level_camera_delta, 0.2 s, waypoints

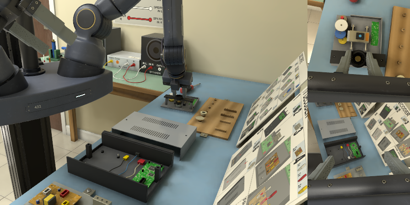R -180 91 490, 66 67 35, 67 -30 -68, 110. L 124 388 1042, 19 85 50, 94 -1 -35, 32. Base. Camera 454, 2 38 92, 100 -4 0

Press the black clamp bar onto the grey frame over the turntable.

R500500500 L500506500500500500468 B500500500
